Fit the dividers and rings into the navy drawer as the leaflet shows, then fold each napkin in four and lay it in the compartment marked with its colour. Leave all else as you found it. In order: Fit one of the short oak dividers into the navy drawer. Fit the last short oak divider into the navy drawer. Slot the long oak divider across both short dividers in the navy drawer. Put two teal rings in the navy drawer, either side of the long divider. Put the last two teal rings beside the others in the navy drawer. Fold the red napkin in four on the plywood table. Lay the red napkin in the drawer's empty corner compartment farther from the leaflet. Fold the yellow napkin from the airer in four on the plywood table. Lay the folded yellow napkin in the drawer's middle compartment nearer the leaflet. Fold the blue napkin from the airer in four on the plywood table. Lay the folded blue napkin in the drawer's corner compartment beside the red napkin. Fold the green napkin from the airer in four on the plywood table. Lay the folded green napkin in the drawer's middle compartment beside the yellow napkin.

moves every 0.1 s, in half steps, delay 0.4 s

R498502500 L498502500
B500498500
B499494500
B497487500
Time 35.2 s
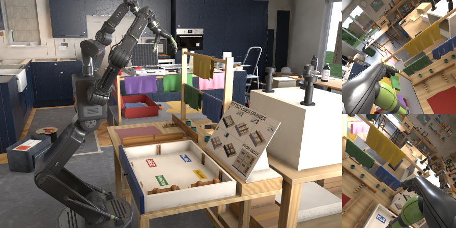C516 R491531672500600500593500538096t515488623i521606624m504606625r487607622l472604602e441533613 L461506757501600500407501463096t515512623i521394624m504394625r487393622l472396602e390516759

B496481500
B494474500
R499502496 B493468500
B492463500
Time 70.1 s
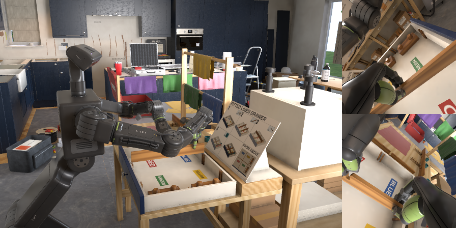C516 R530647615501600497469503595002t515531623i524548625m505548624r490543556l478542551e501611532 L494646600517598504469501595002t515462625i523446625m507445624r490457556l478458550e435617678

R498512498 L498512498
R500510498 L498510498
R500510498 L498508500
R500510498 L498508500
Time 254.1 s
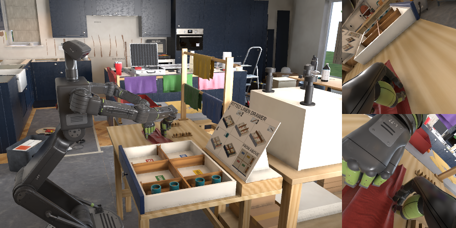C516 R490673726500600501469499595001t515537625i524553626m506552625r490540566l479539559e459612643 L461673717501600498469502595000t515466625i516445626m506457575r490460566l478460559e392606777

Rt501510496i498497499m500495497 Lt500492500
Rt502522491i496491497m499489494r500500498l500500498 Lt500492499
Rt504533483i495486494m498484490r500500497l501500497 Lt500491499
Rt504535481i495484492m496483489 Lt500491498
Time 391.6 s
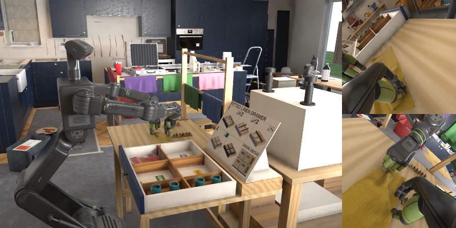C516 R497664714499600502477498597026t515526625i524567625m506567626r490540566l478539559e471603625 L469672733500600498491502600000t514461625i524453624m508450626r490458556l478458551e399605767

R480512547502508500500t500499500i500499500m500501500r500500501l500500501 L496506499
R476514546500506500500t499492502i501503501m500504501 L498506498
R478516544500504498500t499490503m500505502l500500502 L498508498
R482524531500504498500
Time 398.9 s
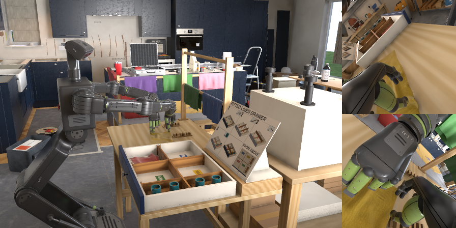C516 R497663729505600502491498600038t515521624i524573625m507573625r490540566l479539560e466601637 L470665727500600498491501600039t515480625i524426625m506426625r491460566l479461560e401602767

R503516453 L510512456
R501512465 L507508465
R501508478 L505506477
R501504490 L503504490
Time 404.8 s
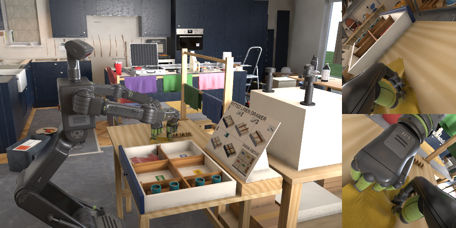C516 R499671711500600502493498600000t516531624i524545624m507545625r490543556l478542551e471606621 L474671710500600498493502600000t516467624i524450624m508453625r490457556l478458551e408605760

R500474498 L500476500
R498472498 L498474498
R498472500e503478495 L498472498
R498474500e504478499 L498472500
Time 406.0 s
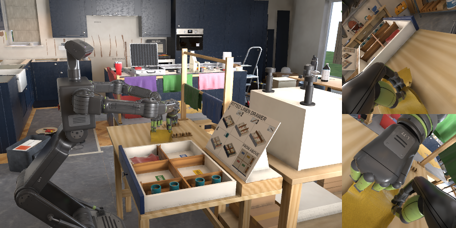C516 R499658711500600502493498600000t516531624i524545624m507545625r490543556l478542551e473598619 L474658710500600498493502600000t516466624i524450624m508453625r490457556l478458551e407599762

R498496498 L498496498
R498486498 L498486498
R498474498 L498474500e499478504
R498466498 L498466500
R500456500 L500456498
R500448500 L500448498
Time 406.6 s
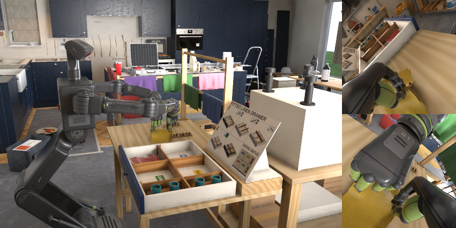C516 R499657711500600502493498600000t516531624i524545624m507545625r490543556l478542551e473597619 L474657709500600498493502600000t516466624i524450624m508453625r490457556l478458551e407598762

R498444498 L500442498
R497440496e503462495 L499444496
R501444490500498502500e501466494 L501446490500498500500
R504448483500496502500e500470488 L503448481500496500500
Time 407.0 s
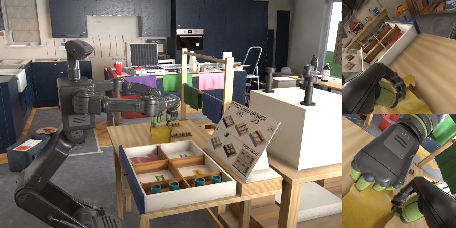C516 R499649711501600502493498600000t516531624i524545624m507545625r490543556l478542551e474593618 L474649709500600499493501600000t516466624i524450624m508453625r490457556l478458551e407593763

R505452479500496500500e502478488 L507450475500496500500
R506454473500494500500e501480482 L507454467500496500500
R508456469500492500500 L511456462500494500500
R509458464500492500500 L510460460500492500500
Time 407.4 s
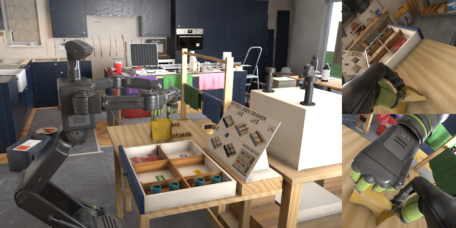C516 R499636710500600502492498600000t516531624i524545624m507545625r490543556l478542551e474586616 L474637708500600498492501600000t516466624i524450624m508453625r490457556l478458551e408588763

R509462464500492500500 L512462458500492500500e515468480
R511466462500494500500 L512466456500492500500e517472477
R512470460500492500500 L514470454500492498500e521480475
R512478458500492500500 L513478452500492498500e522484473
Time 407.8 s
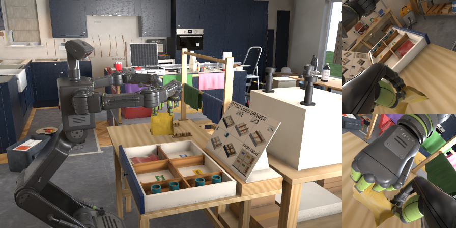C516 R501625703500600502486498599000t516531624i524545624m507545625r490543556l478542551e475582612 L477626700500600499487501599000t516466624i524450624m508453625r490457556l478458551e411582760

R514486456498490500500 L515486447500490500500e520482471
R513492452498490500500 L516492443500490500500
R513494452500490500500 L516494443500490500500
R515498451500490500500 L516496443500490500500
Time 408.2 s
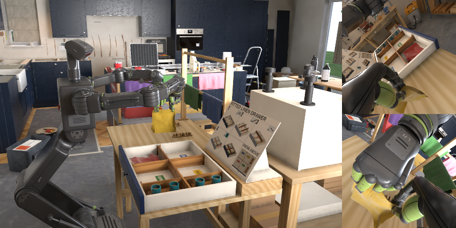C516 R504619696500600503481498598000t516531624i524545624m507545625r490543556l478542551e475580606 L480619692500600499482501598000t516466624i524450624m508453625r490457556l478458551e415577755

R514498456500490500500 L515496447500490498500
R511498462500492500500 L512498456500492498500
R506496473500494500500 L508498469500494498500
R503498481498496500500 L505500477
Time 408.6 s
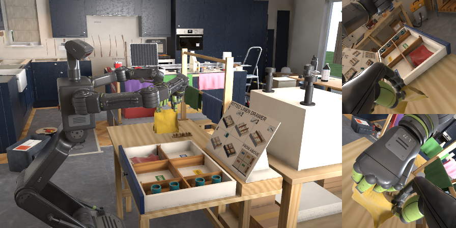C516 R507617686500600502474498597000t516531624i524545624m507545625r490543556l478542551e475581601 L484618680500600499475501597000t516466624i524450624m508453625r490457556l478458551e420575747

R503500490 L502500488500498500500e503490490
hold
R498500498500500500500
hold
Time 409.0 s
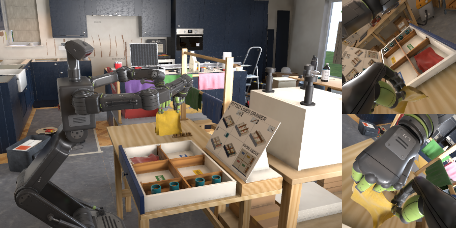C516 R510616678500600502469498595000t516531624i524545624m507545625r490543556l478542551e475581598 L487617671500600499469501595000t516466624i524450624m508453625r490457556l478458551e423574742

hold
hold
hold
R496502503 L496500503
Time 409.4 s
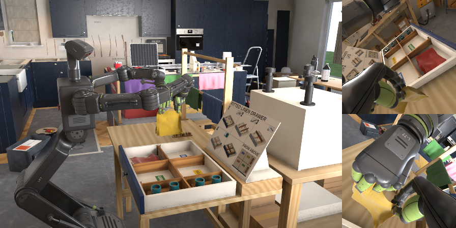C516 R510616678500600502469498595000t516531624i524545624m507545625r490543556l478542551e475581598 L487617670500600499469501595000t516466624i524450624m508453625r490457556l478458551e423573741

hold
hold
hold
hold
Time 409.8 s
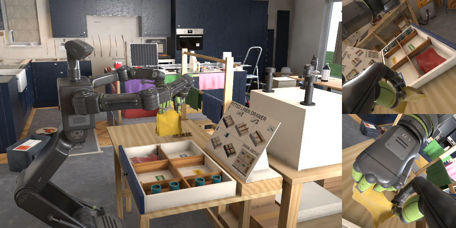C516 R510616678500600502469498595000t516531624i524545624m507545625r490543556l478542551e475581598 L487617670500600499469501595000t516466624i524450624m508453625r490457556l478458551e423573741

hold
B500498500
B500491500
R498500498 B499482500
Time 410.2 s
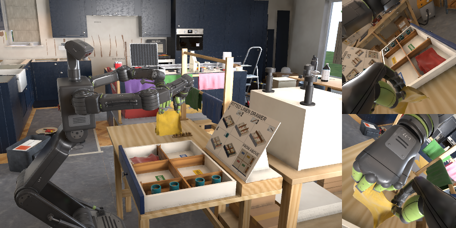C516 R510617678500600502469498595000t516531624i524545624m507545625r490543556l478542551e475581598 L487617671500600499469501595000t516466624i524450624m508453625r490457556l478458551e423573742

B498472500
B498464500
B498456500
B498450500
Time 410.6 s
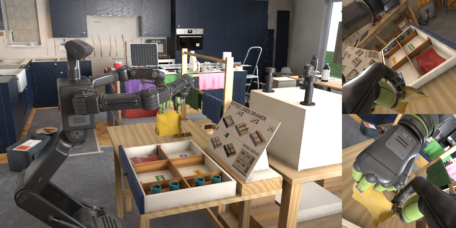C516 R511616677500600501469499595000t516531624i524545624m507545625r490543556l478542551e477581595 L487617669500600499469501595000t516466624i524450624m508453625r490457556l478458551e424573738

B497445500
B497441499
B497439499
B497439500
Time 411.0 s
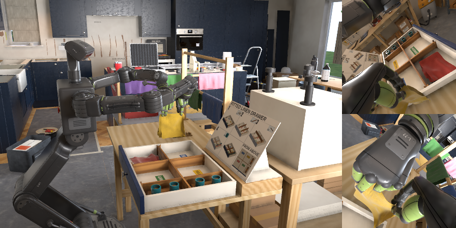C516 R516616661500600501469499595000t516531624i524545624m507545625r490543556l478542551e482581578 L493617653500600499469501595000t516466624i524450624m508453625r490457556l478458551e430573721

B497440500
B497442500
B497446499
B498452500
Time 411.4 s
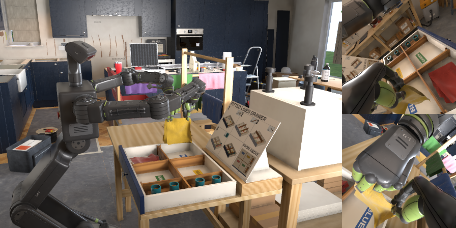C516 R525616636500600502469498595000t516531624i524545624m507545625r490543556l478542551e491581553 L501617629500600499469501595000t516466624i524450624m508453625r490457556l478458551e439573697

B499460500
B499469500
B499477500
B499486500
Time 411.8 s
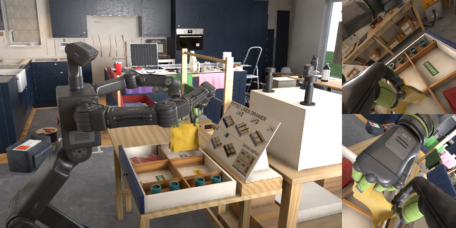C516 R533617612500600502469498595000t516531624i524545624m507545625r490543556l478542551e499581531 L510617605500600499469501595000t516466624i524450624m508453625r490457556l478458551e447573675

hold
hold
hold
hold
